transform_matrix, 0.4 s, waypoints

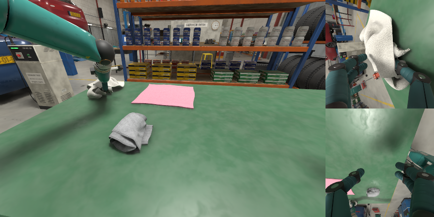R 392 -314 988, -1 30 -96, -100 -2 0, 70, tips 0 -44 145, 12 43 147, -12 43 147. L 755 358 885, 62 50 -60, -47 -37 -80, 56, tips 0 37 146, 12 -36 146, -12 -36 146. Base. Head 6 29. Camera 199 9 1059, 87 9 -48, 10 -99 0
right matrix: 0.015 -1.000 -0.008 0.392 -0.955 -0.017 0.296 -0.314 -0.296 0.003 -0.955 0.988; gripper: 0.070; thumb: 0.000 -0.044 0.145; index: 0.012 0.043 0.147; middle: -0.012 0.043 0.147
left matrix: 0.623 -0.472 0.624 0.755 -0.782 -0.365 0.505 0.358 -0.010 -0.803 -0.597 0.885; gripper: 0.056; thumb: 0.000 0.037 0.146; index: 0.012 -0.036 0.146; middle: -0.012 -0.036 0.146
base: 0.000 0.000 0.000
head: 0.101 0.498

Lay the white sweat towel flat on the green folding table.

right matrix: 0.015 -1.000 -0.008 0.391 -0.955 -0.017 0.296 -0.314 -0.296 0.003 -0.955 0.988; middle: -0.012 0.043 0.146
left matrix: 0.623 -0.471 0.625 0.752 -0.782 -0.366 0.504 0.357 -0.009 -0.803 -0.596 0.881; gripper: 0.041; thumb: 0.000 0.029 0.146; index: 0.012 -0.029 0.146; middle: -0.012 -0.028 0.146
